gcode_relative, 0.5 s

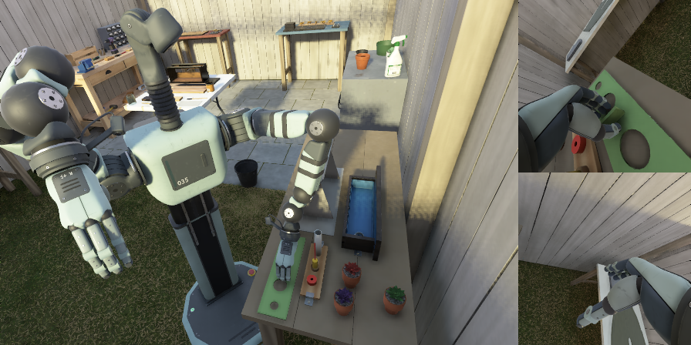R 498 -212 1396, 0 0 -100, 100 0 0, 81, tips 13 -10 103, 18 89 104, 3 90 105, -11 90 102. L 385 129 872, 1 -3 -100, -64 77 -3, 29, tips 12 -18 104, 18 -60 105, 4 -60 105, -10 -60 102. Base. Camera 857 -151 1693, -71 37 -60, 53 84 -12

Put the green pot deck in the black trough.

T2 G91 G1 X0.0 Y0.0 Z0.0 A0.0 B0.0 C0.0 S13.0
T2 M100 (thumb) 0.2 -5.4 0.0
T2 M100 (index) 0.0 6.1 0.0
T2 M100 (middle) 0.0 7.5 0.1
T2 M100 (ring) 0.0 8.6 0.1
